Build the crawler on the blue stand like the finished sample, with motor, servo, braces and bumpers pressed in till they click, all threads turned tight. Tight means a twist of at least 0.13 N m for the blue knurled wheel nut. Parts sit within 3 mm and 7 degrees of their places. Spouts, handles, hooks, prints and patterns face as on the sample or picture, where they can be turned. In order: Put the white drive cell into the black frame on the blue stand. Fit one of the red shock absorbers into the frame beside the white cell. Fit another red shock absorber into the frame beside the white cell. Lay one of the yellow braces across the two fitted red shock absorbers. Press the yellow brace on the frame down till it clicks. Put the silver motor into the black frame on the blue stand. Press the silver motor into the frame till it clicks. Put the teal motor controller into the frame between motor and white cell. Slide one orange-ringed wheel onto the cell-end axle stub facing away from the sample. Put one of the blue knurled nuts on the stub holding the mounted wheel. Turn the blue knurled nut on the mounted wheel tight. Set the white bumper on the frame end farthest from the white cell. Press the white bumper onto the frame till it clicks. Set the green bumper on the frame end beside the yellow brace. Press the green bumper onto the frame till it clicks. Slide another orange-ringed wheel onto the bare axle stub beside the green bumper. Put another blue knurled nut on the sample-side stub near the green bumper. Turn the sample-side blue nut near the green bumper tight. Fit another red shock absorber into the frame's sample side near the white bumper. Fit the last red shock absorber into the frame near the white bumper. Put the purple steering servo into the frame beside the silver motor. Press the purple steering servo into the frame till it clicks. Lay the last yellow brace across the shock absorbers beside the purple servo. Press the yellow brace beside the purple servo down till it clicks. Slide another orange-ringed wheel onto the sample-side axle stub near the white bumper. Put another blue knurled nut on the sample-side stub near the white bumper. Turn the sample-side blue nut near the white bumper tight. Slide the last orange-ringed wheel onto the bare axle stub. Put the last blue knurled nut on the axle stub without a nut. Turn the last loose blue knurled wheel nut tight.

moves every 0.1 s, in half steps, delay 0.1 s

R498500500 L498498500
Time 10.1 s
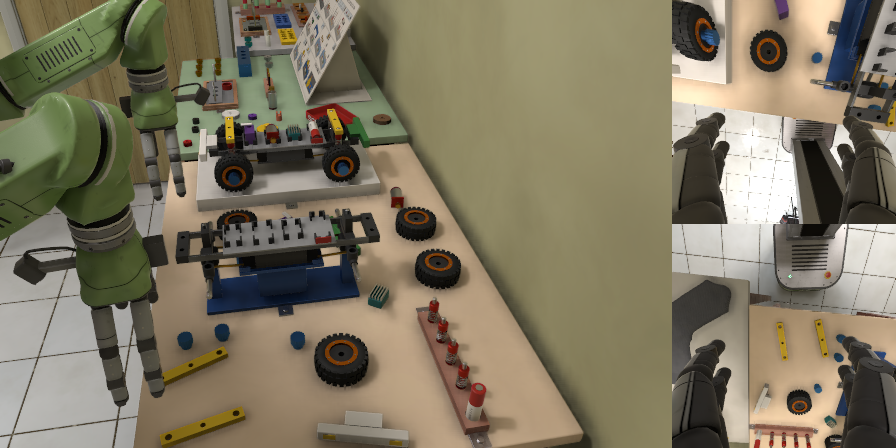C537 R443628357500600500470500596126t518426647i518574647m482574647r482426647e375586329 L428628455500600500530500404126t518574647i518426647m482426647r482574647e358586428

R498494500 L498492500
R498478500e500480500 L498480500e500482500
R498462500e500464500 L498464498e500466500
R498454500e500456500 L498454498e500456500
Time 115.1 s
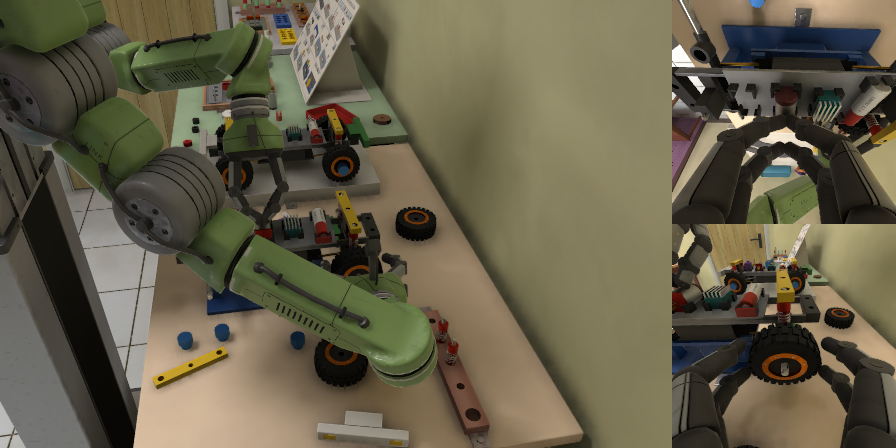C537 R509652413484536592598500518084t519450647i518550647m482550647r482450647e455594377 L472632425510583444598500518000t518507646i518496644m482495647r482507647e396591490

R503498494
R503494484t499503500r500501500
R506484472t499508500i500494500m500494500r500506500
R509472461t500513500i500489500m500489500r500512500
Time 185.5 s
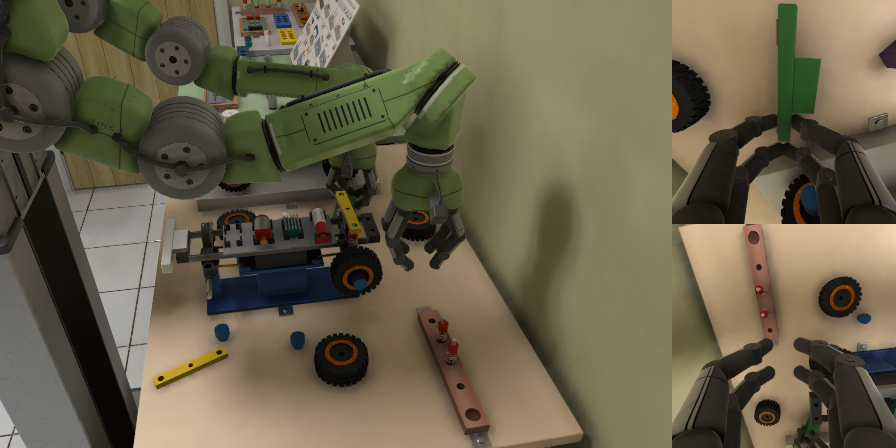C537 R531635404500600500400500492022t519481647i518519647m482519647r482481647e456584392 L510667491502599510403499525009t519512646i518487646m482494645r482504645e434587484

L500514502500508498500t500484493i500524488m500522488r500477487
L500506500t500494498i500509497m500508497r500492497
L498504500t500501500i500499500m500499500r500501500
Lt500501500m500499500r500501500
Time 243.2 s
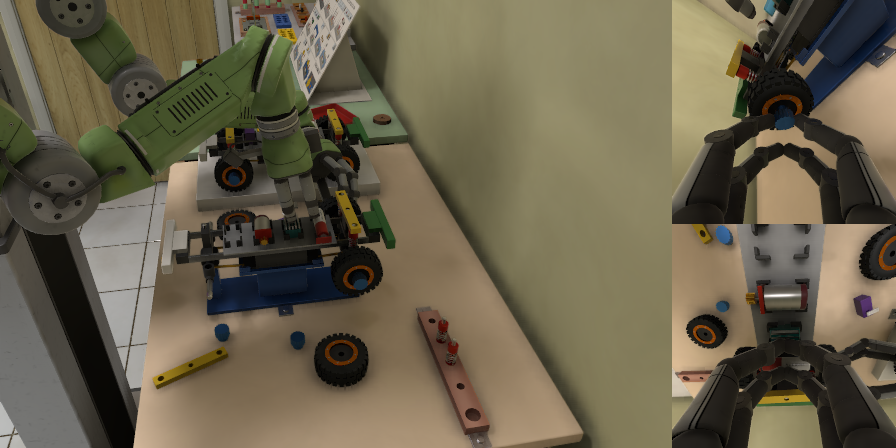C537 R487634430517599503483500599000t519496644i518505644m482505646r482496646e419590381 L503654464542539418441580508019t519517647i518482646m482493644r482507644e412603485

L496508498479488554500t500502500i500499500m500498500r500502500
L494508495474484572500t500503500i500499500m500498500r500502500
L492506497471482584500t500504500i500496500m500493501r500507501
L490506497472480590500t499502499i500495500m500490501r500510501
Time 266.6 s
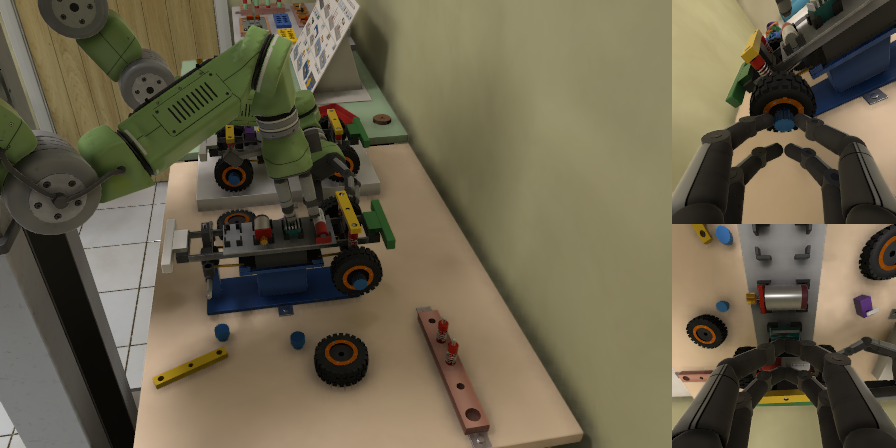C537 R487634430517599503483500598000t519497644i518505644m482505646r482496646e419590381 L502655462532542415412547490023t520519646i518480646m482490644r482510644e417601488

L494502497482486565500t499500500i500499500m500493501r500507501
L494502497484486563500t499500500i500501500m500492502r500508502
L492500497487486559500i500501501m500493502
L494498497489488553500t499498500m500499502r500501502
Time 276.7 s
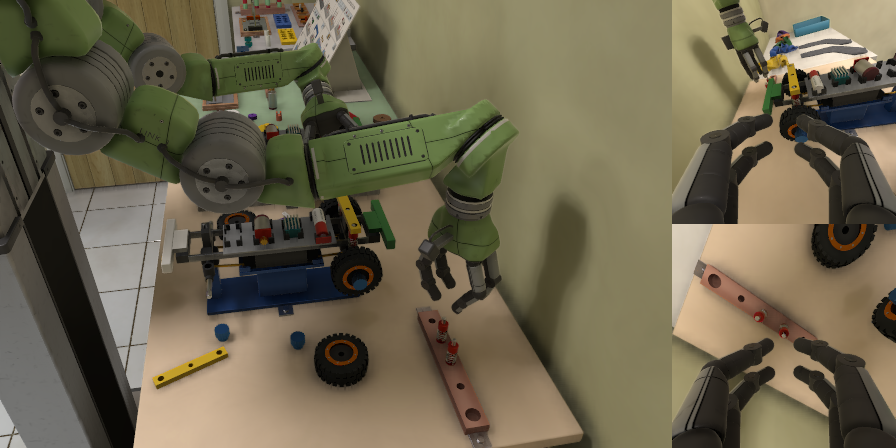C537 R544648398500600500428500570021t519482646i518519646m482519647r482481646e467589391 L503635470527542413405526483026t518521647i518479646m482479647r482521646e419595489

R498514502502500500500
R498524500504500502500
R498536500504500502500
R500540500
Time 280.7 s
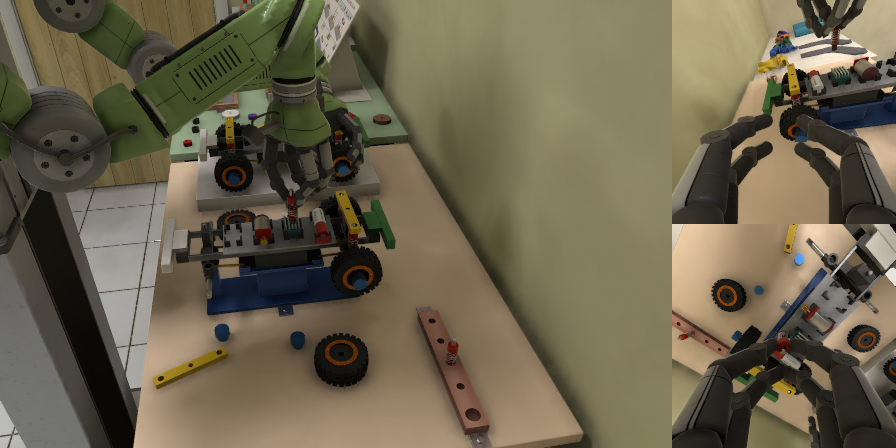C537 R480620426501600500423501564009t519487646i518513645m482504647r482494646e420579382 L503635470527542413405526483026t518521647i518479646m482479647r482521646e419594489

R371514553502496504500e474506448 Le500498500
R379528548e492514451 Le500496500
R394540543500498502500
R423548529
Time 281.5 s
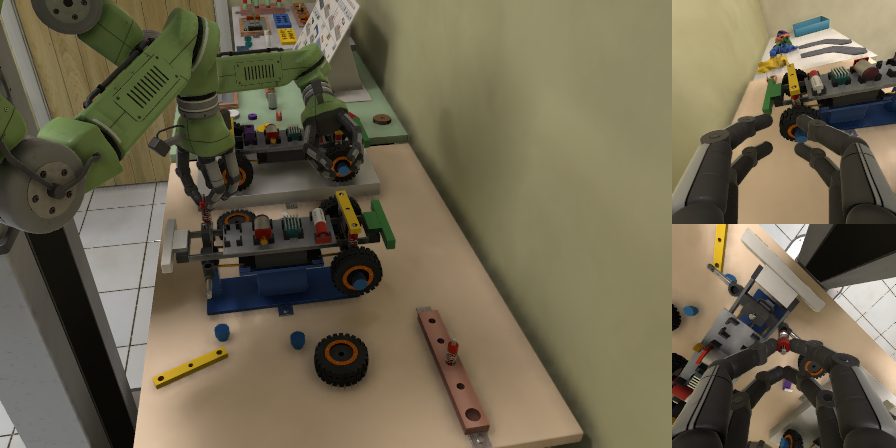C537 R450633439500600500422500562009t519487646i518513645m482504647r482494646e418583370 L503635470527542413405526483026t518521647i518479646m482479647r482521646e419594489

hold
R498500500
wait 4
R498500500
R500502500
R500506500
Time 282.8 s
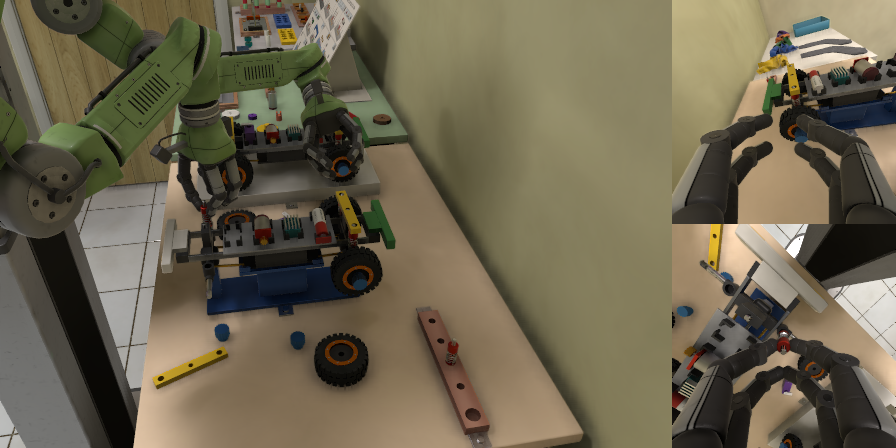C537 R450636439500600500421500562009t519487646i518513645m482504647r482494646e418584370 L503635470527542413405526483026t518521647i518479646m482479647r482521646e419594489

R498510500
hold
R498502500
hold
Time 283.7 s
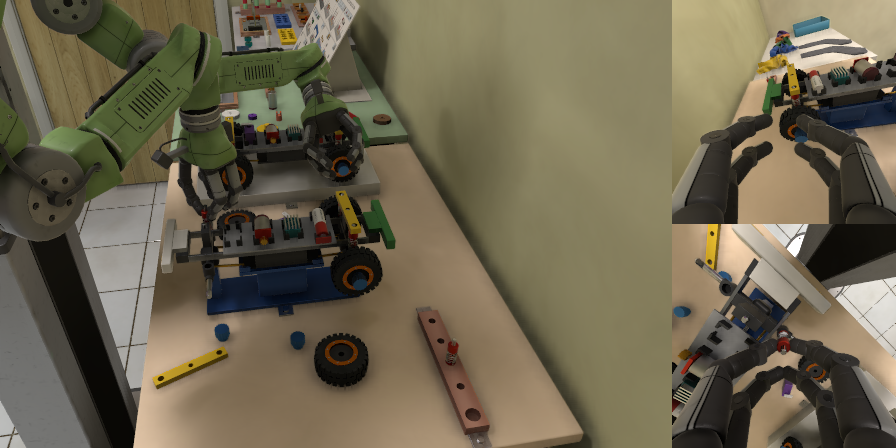C537 R450638439500600500421500562010t519487646i518513645m482504647r482494646e418585369 L503635470527542413405526483026t518521647i518479646m482479647r482521646e419594489

R500502500t500499500i500501500m500501500r500499500
Rt500498500i500501500m500501500r500499500
R498502500t500498500i500502500m500502500r500498500
Rt500498500i500502500r500498500
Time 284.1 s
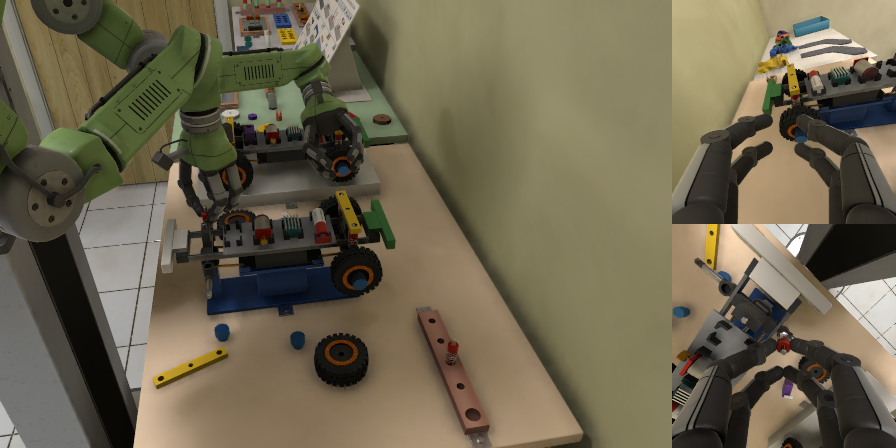C537 R450638439500600500422500562014t519485646i518515646m482506647r482492647e418585370 L503634470527542413405526483026t518521647i518479646m482479647r482521646e419594489

Rt500496500i500505500m500505499r500495499
Rt500496500m500511499r500491499
Rt500498501i500503501r500492500
Rt500501500i500500501m500508500
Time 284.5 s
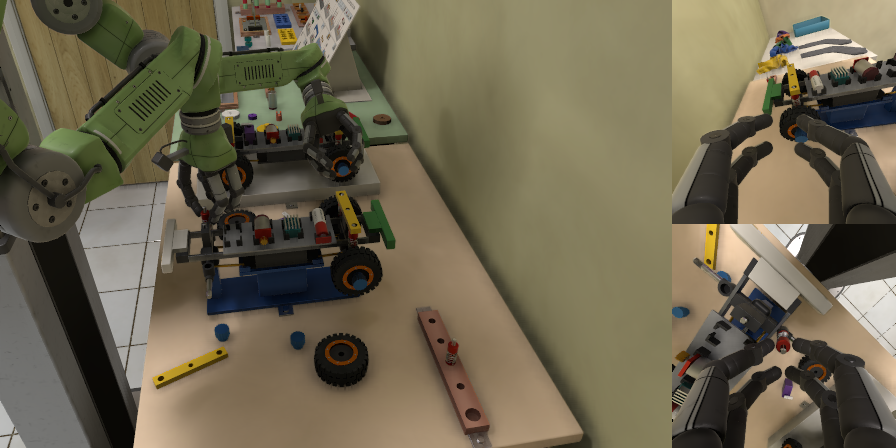C537 R450638439500600500421500562022t519481646i518519646m482512646r482486646e418585369 L503634470527542413405526483026t518521647i518479646m482479647r482521646e419594489

hold
Rt500501500i500498500
R500494500i500499500
R500484500t500499500i500501500m500501500r500499500
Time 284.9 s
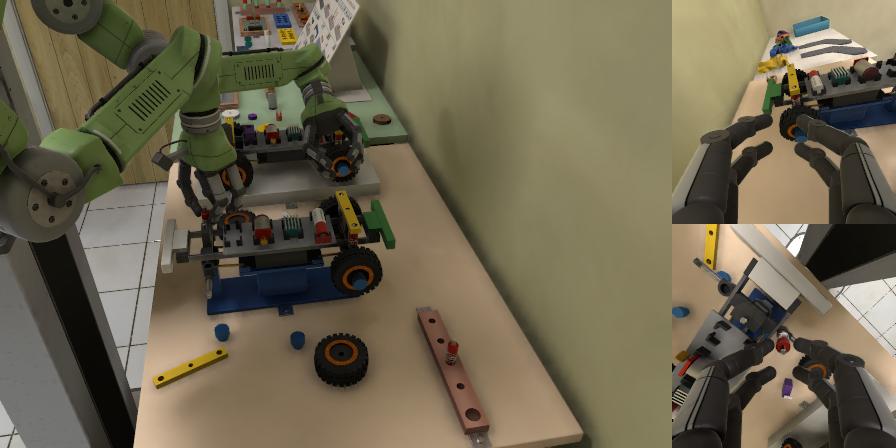C537 R450638439500600500421500562020t519482646i518518647m482518646r482483647e418585370 L503635470527542413405526483026t518521647i518479646m482479647r482521646e419594489

R505468494t500499500i500501500
R515454489r500499500
R538448477500502500500
R567448464500504500500
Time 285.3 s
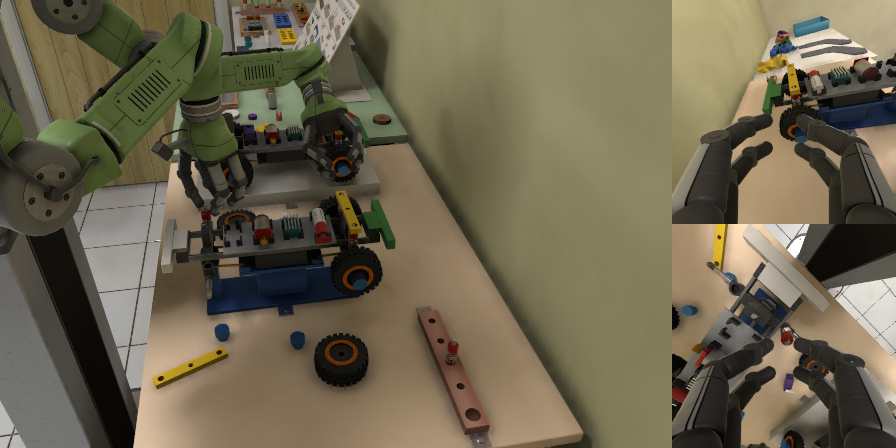C537 R453630438500600501421499562022t519481646i518519647m482518646r482482647e417582371 L503634470527542413405526483026t518521647i518479646m482479647r482521646e419594489

R591458450498508500500
R608472441498512500500
R616486438498516500500
R618494436498520498500
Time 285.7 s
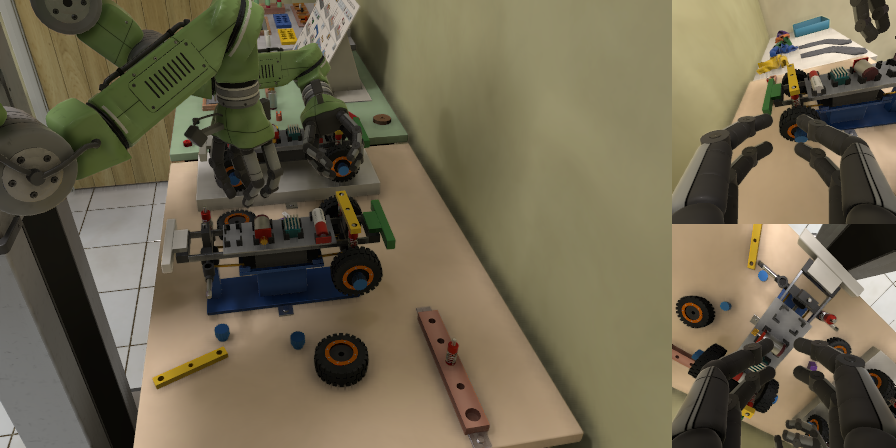C537 R473623427499600501426498567022t519481646i518519647m482518646r482481647e417580380 L503634470527542413405526483026t518521647i518479646m482479647r482521646e419594489

R620498434498522498500
R620498434498522498500
R618498436498520496500e576494529
R618498436498520496500
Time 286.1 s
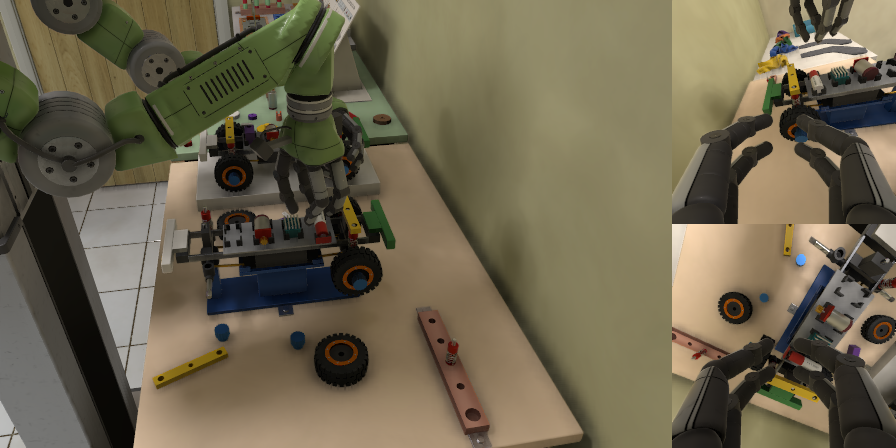C537 R501622412498600501439498579022t519481646i518519647m482518646r482481647e431580388 L503634470527542413405526483026t518521647i518479646m482479647r482521646e419593489

R618500436498520496500
R616504436498522496500
R616512436498522498500
R614526438498520498500
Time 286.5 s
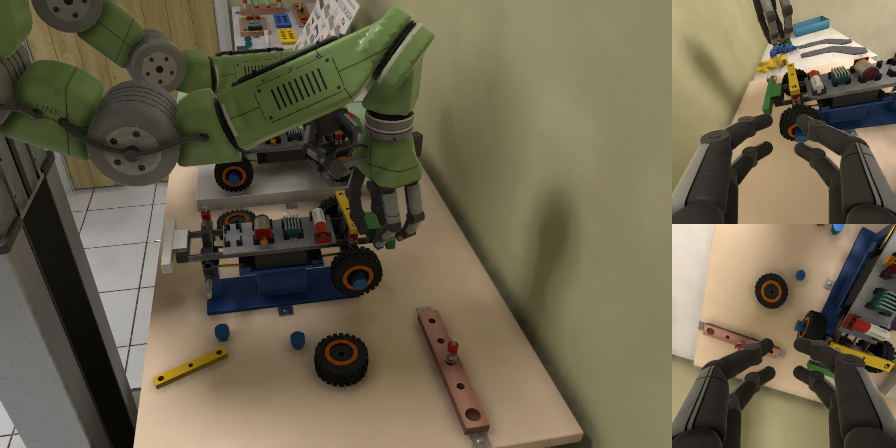C537 R523623400499600501450499586022t519481646i518519647m482518646r482481647e452578390 L503635470527542413405526483026t518521647i518479646m482479647r482521646e419593489

R603546445498518496500
R588568454498514496500
R563582465498510496500
R538584479498506496500
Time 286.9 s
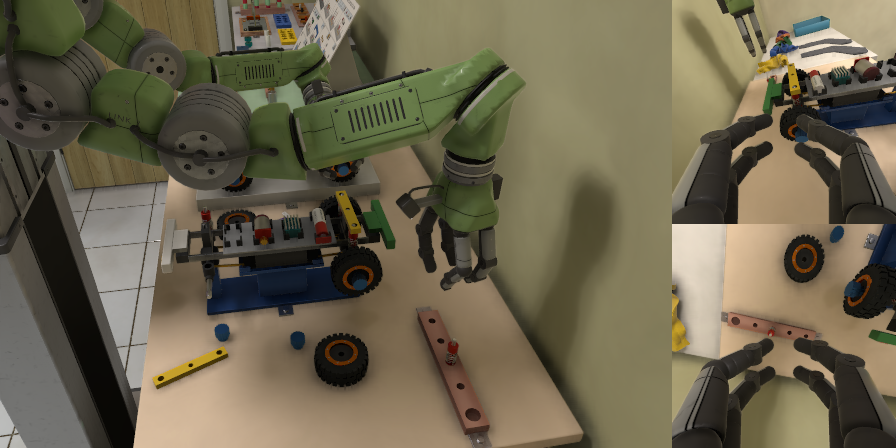C537 R545637388498600500461499592022t519481646i518519647m482518646r482481647e469580387 L503635470527542413405526483026t518521647i518479646m482479647r482521646e419593489

R517570491
R504546498500502496500
R500526500
hold
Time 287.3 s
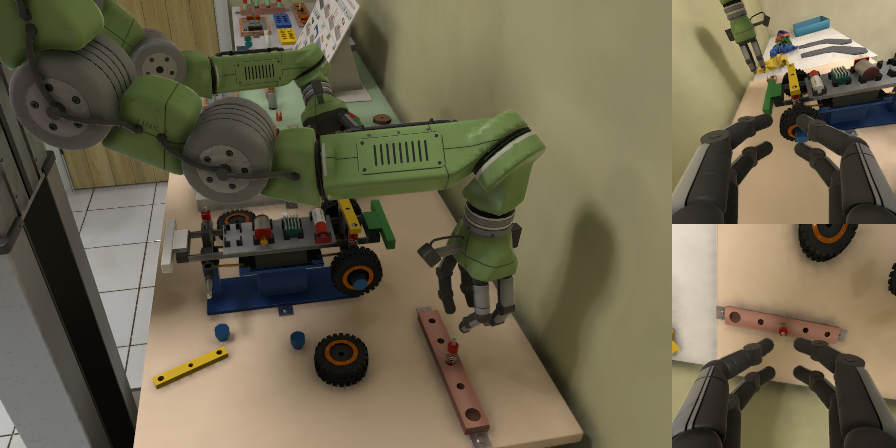C537 R547648386499600500462499593022t519481646i518519647m482518646r482481647e470583386 L503635470527542413405526483026t518521647i518479646m482479647r482521646e419593489

hold
R500500502
hold
hold
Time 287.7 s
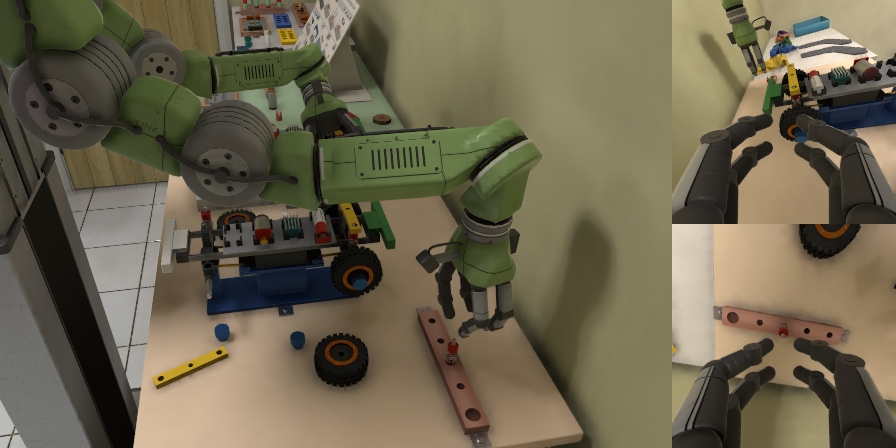C537 R547649387500600500462500593022t519481646i518519647m482518646r482481647e470583386 L503635470527542413405526483026t518521647i518479646m482479647r482521646e419593489

Re502486500 Le504486502
R498504500
R498512500
R496526500
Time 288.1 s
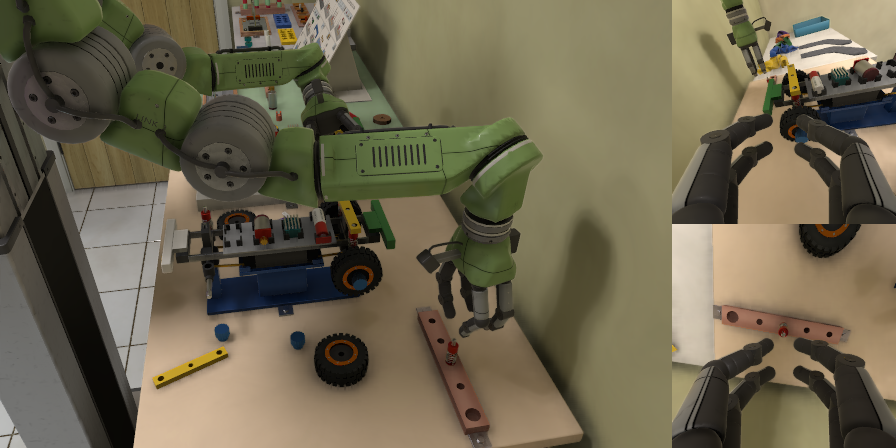C537 R547649387500600500462500593022t519481646i518519647m482518646r482481647e470582387 L503635470527542413405526483026t518521647i518479646m482479647r482521646e419591489

R498532500500500498500
R498540500
R498538500500500498500
R498528500
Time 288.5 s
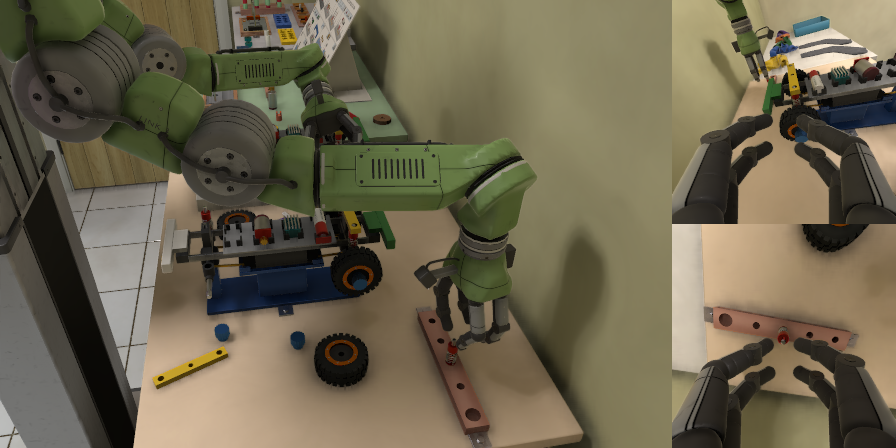C537 R548658387500600500462500593022t519481646i518519647m482518646r482481647e471584387 L503635470527542413405526483026t518521647i518479646m482479647r482521646e419591489

R496518500t500502500i500497500m500498500r500503500
R496508500t500504500i500495500m500496500r500505500
Rt500504500i500495500m500496500r500505500
R498500500t500504500i500495500m500496500r500505500
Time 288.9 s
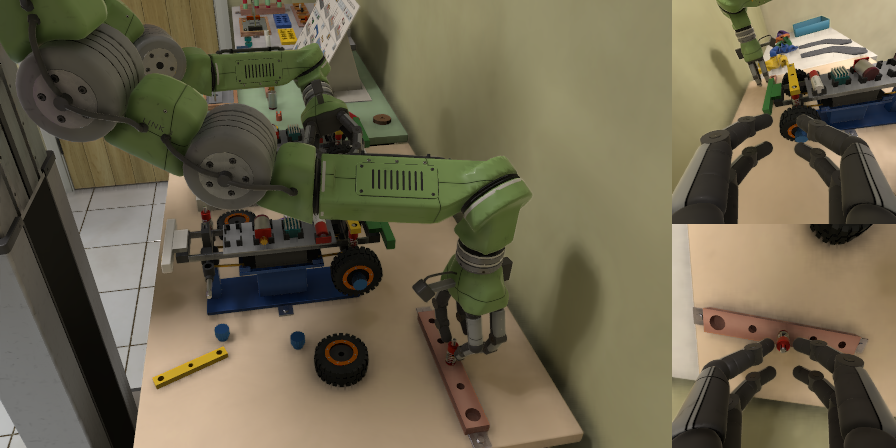C537 R547661387501600500462500593015t519485646i518515647m482516646r482485647e471585386 L503635470527542413405526483026t518521647i518479646m482479647r482521646e419591489

Rt500504500i500495500m500496500r500505500
Rt500499500i500499500m500496500r500505500
Rt500499500m500496500r500505500
Rm500496500r500506500
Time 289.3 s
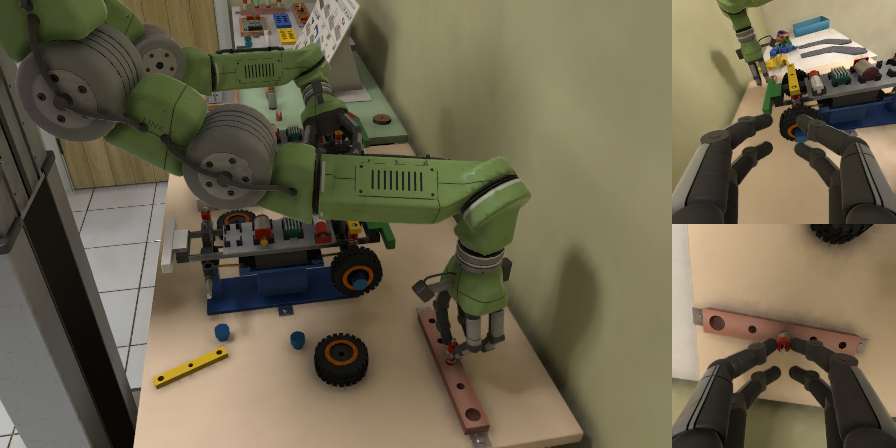C537 R547661387501600500462500593013t519485647i518514647m482512646r482490647e471585386 L503635470527542413405526483026t518521647i518479646m482479647r482521646e419591489

Rm500496500r500506500
Rm500495500
Rm500495500
Rt500503499i500495498m500496498r500505498
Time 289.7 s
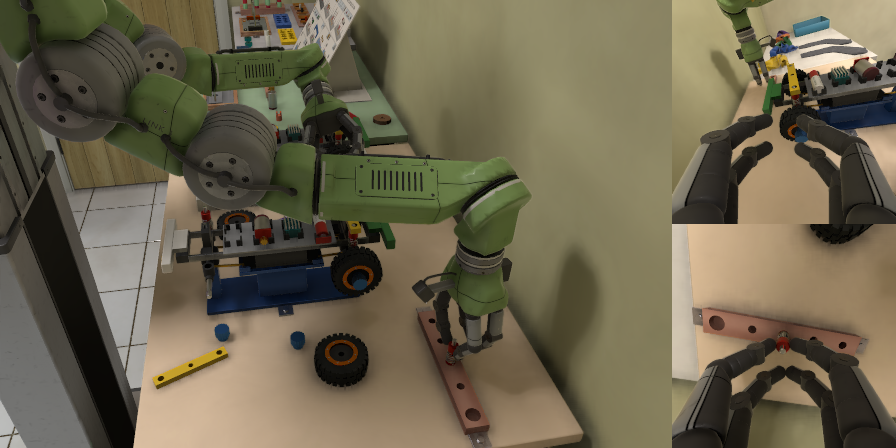C537 R547661387501600500462500593014t519484647i518514647m482508647r482494648e471585386 L503635470527542413405526483026t518521647i518479646m482479647r482521646e419591489

Rt500510496i500486494m500488493r500514492
Rt500516493i500477489m500480488r500523487
Rt500517492i500476488m500477487r500525485
hold
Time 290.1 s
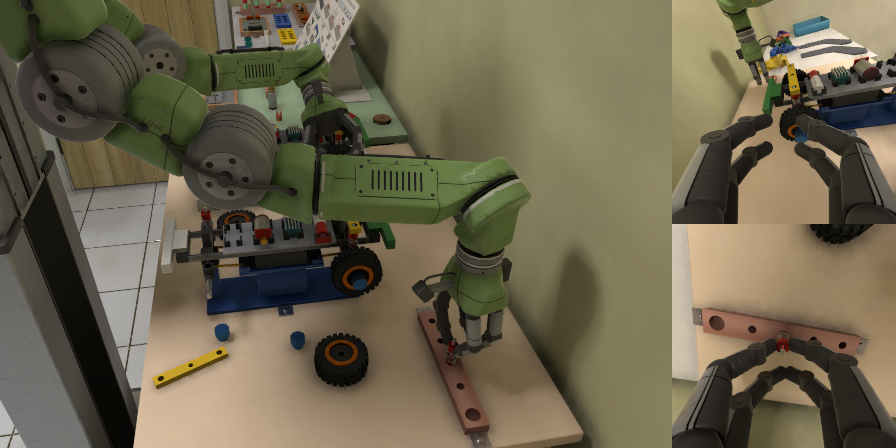C537 R547661387501600500462500593010t519486646i518512646m482507645r482497646e471585386 L503635470527542413405526483026t518521647i518479646m482479647r482521646e419591489

R498496500
R498486500
R496472502
R488452503
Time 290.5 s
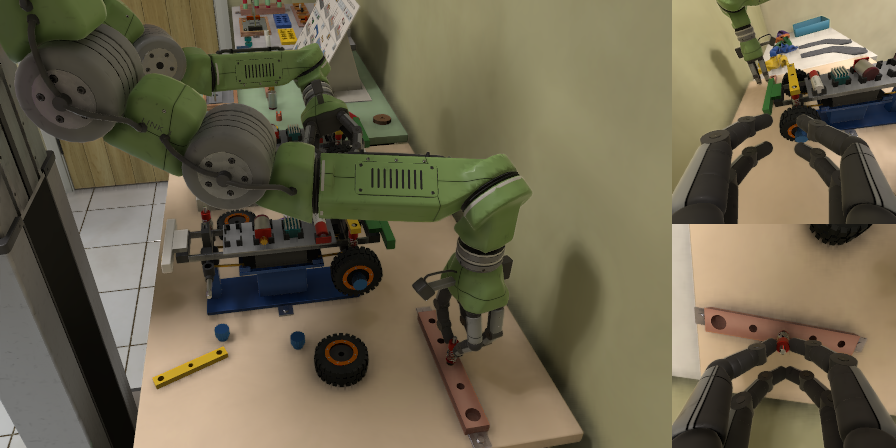C537 R547658387501600500462500593009t519487646i518512646m482507645r482497646e470584387 L503635470527542413405526483026t518521647i518479646m482479647r482521646e419591489

R475436506500504500500
R445434513500516500500
R418440521502530500500
R401452525502542502500
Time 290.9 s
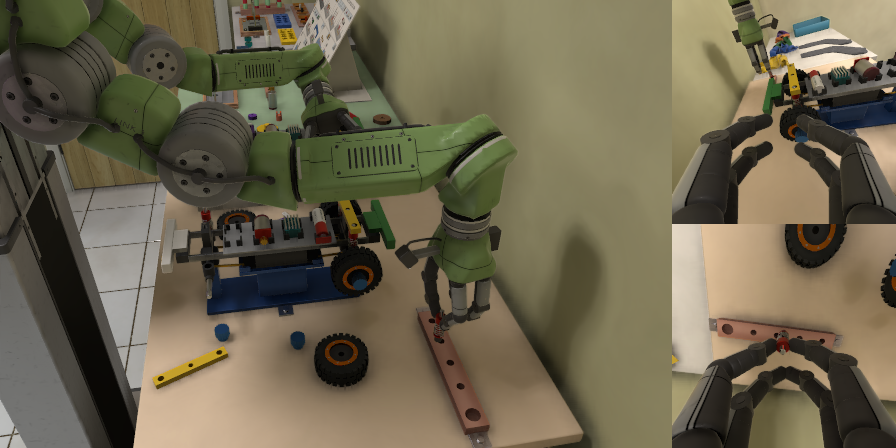C537 R537645389502600501473500596009t519487646i518512646m482507645r482497646e458584387 L503635470527542413405526483026t518521647i518479646m482479647r482521646e419591489

R397464525500552504500
R395474525500558504500
R395478527500560504500
R395480527500558504500
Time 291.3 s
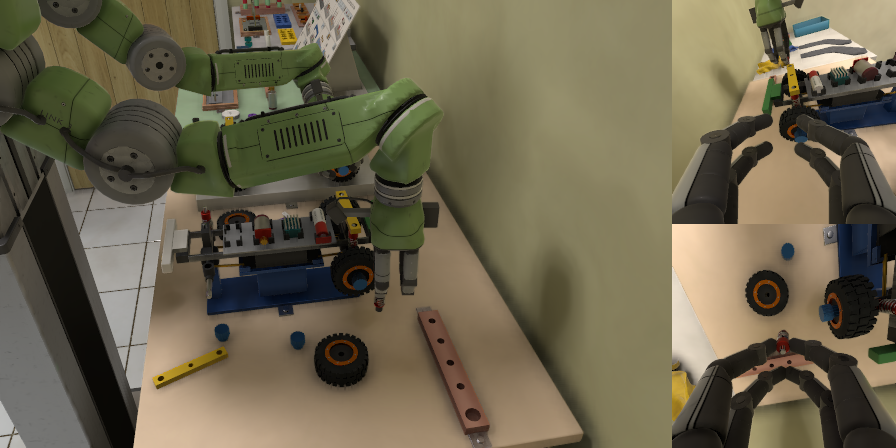C537 R515639395501600499513500599009t519487646i518512646m482507645r482497646e438583388 L503634470527542413405526483026t518521647i518479646m482479647r482521646e420591490

R395482527502558502500e408488492
R387482528502552502500
R381480530500544502500e402482477
R373480533500528502500e399492467 Le500498500
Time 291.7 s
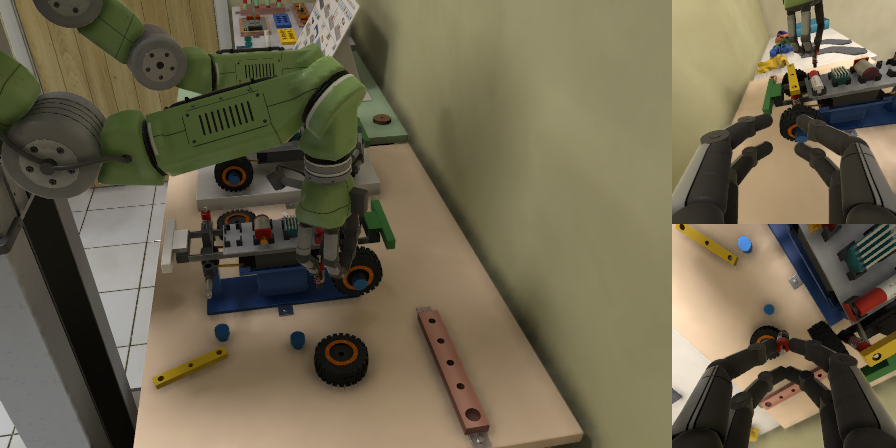C537 R492634401501600499548500588009t519487646i518512646m482507645r482497646e417580385 L503635470527542413405526483026t518521647i518479646m482479647r482521646e420591490

R364480534502514502500e400502451 Le500496500
R362484534
R367490532
R398500523
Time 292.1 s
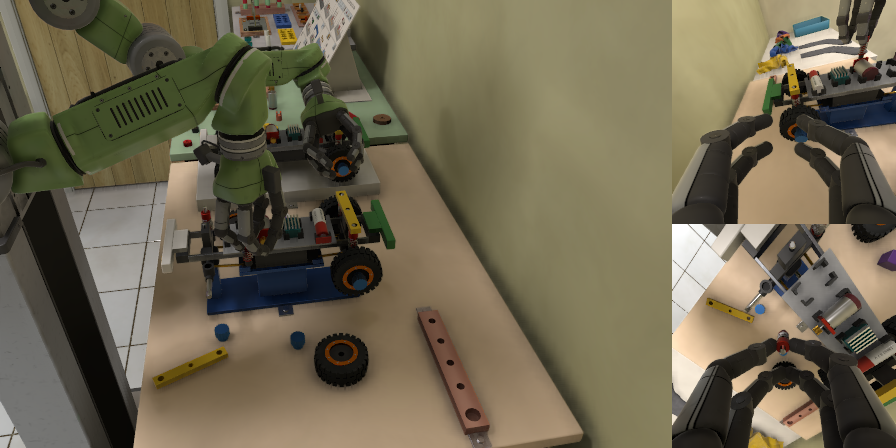C537 R465631408501600499554500584009t519487646i518512646m482507645r482497646e398580371 L503634470527542413405526483026t518521647i518479646m482479647r482521646e420591490

R431510514
R461514509
R481512506
R494508503
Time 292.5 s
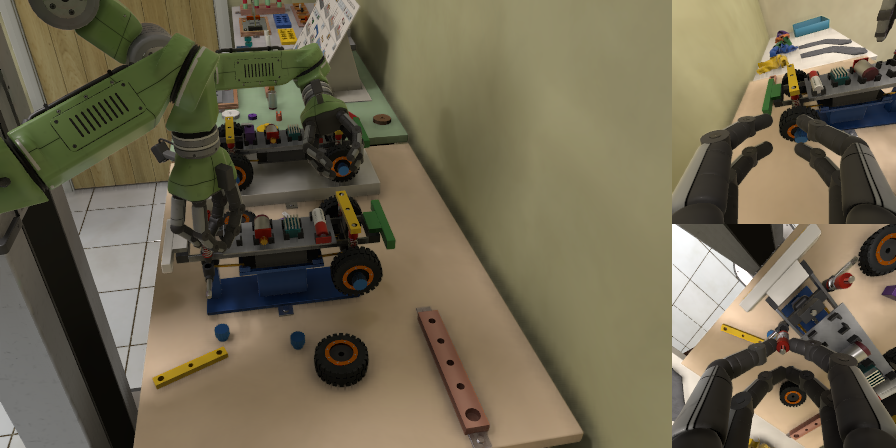C537 R455633410501600499554500584009t519487646i518512646m482507645r482497646e396581362 L503634470527542413405526483026t518521647i518479646m482479647r482521646e420591490

R496504502500500502500
hold
hold
hold
hold
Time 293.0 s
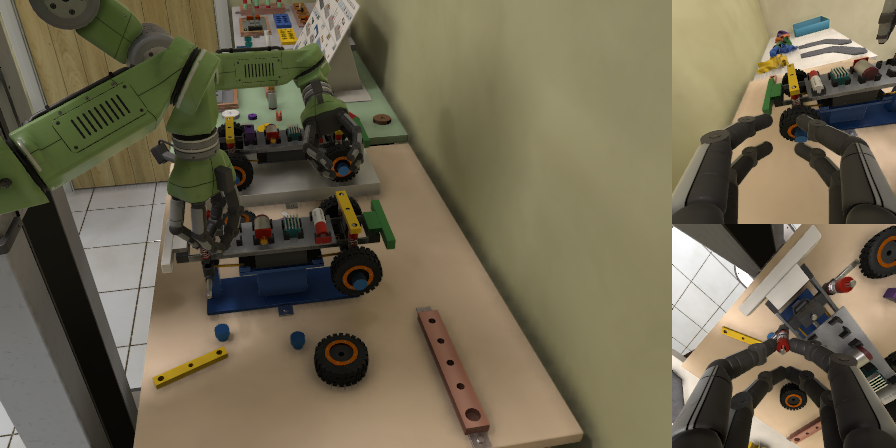C537 R455633410500600499554501584009t519487646i518512646m482507645r482497646e396581362 L503634470527542413405526483026t518521647i518479646m482479647r482521646e420591490

hold
hold
hold
R500500500
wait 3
R500502500e502508500
Re502514500 Le500502500
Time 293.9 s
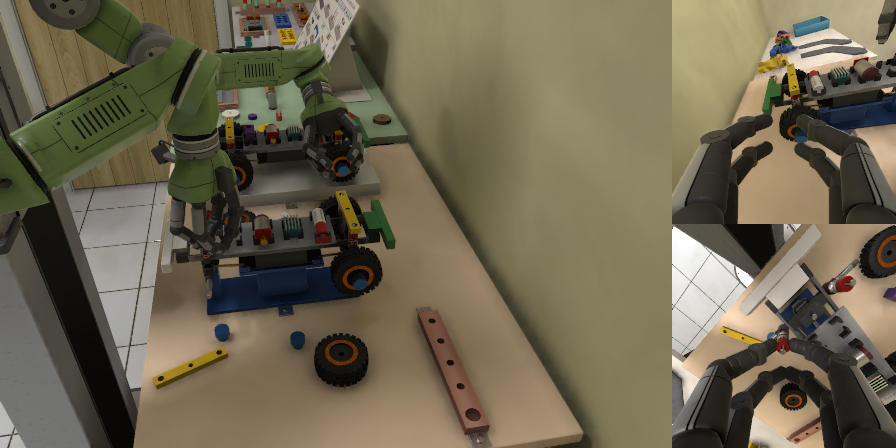C537 R455634410500600499554501584009t519487646i518512646m482507645r482497646e396581362 L503634470527542413405526483026t518521647i518479646m482479647r482521646e420591490

R500504500498500500500
R500506500
R500508500
R500506500
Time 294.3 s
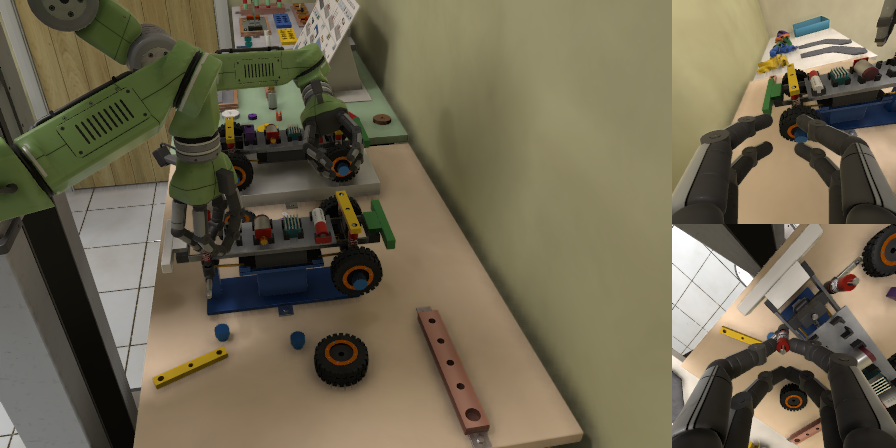C537 R455635410500600498553502584009t519487646i518512646m482507645r482497646e397583362 L503634470527542413405526483026t518521647i518479646m482479647r482521646e420591490

R498508500
R498510500
hold
hold
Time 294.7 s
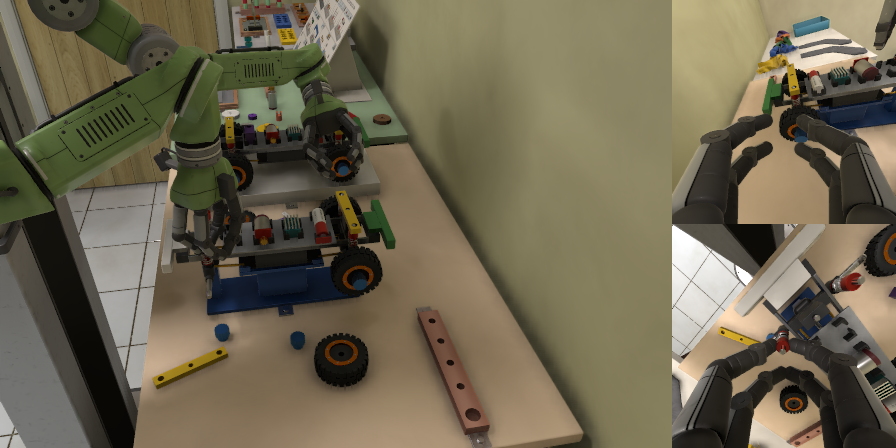C537 R455637410500600498554502584009t519487646i518512646m482507645r482497646e397584362 L503634470527542413405526483026t518521647i518479646m482479647r482521646e420591490

R498500500
hold
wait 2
R500502500
R500504500t500512495i500482492m500483491r500518490
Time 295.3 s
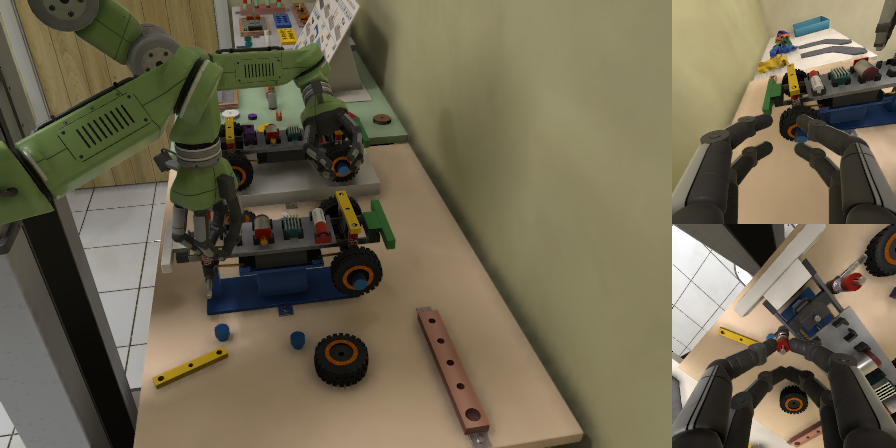C537 R455637410500600498554501584009t519487646i518512646m482507645r482497646e397584362 L503634470527542413405526483026t518521647i518479646m482479647r482521646e420591490

Rt500504499i500494498m500494498r500506498e500512498 Le500498500
R498502500t500499500i500501500m500501500r500499500
Rt500499500i500501500m500501500r500499500
Rt500498500i500502500m500502500r500498500
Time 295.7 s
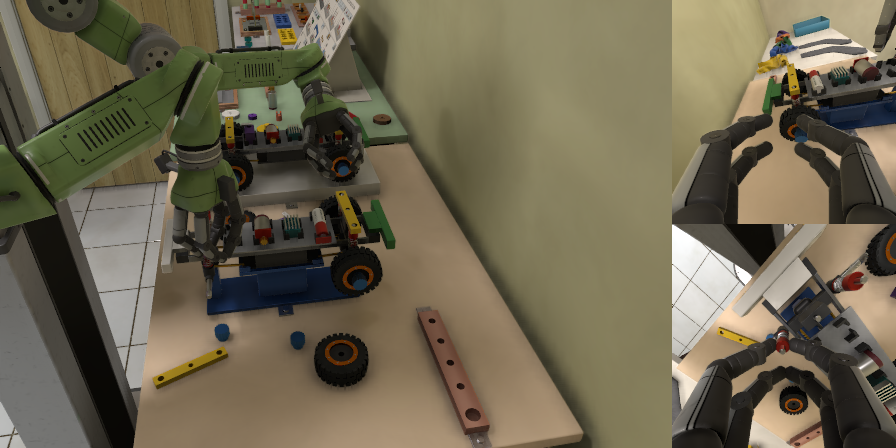C537 R455637410500600498553501585012t519485646i518513646m482508646r482495647e397585362 L503634470527542413405526483026t518521647i518479646m482479647r482521646e420591490

Rt500498500i500502500m500502500
Rt500496500i500504500m500503500r500497500
Ri500503500m500503500
Rt500499500i500502500m500506500r500491500
Rt500501500m500506500r500490500 Lt500501500i500499500m500499500r500501500
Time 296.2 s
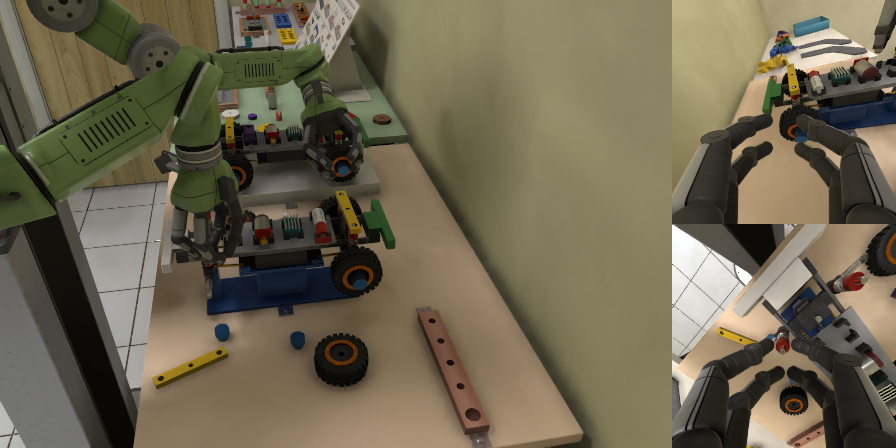C537 R455637410500600498554501584020t519481646i518517646m482512646r482492647e397585362 L503634470527542413405526483026t518521647i518479646m482479647r482521646e420591490

R500494500 L492502497502502500500t500506500i500493500m500494500r500506500
R500484500e502504500 L485506493504504496500t500511500i500488500m500489500r500511500e496498498
R506466501e507508509 L477510488513514491500e489504493
R516452501e514502521 L473514486522526482500r500507500
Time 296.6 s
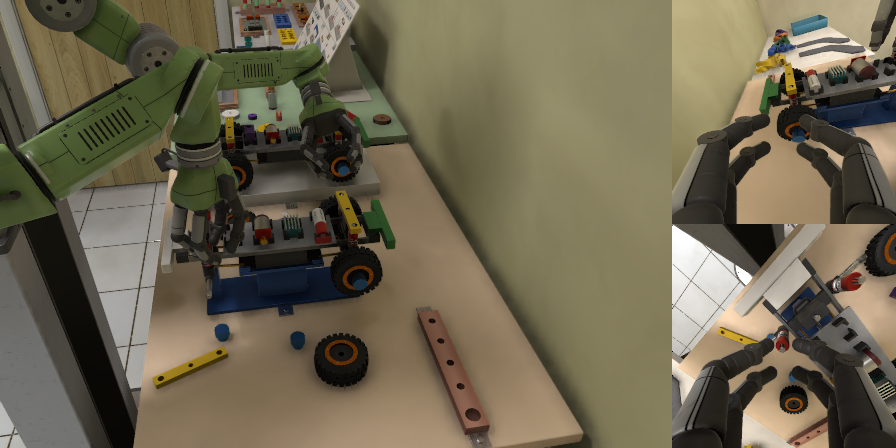C537 R455635411500600499554501584019t519482646i518517646m482517646r482483647e398586363 L501636469525544414405528486040t518528647i518472647m482473647r482527646e418591489

R540446505e528500543 L479518484528536474500
R569448510 L485520487533546469500
R599462515 L491520491533550465500
R621476517 L492520495529554464500
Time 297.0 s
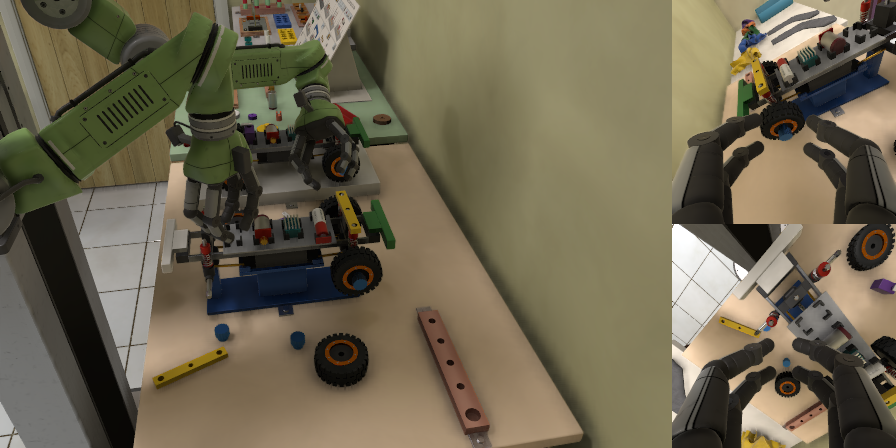C537 R466624412500600499553501584019t519482646i518517646m482517646r482482647e407585375 L496640467511558420414546521049t518532647i518467647m482468647r482532646e419591488

R631486512e599494567 L490516497527556464500
R632494502e600486555 L484512501525558464500e508512497
R624498479e589480540 L476508502526562460500e499514494
R613498452e576478525 L472506504524566458500
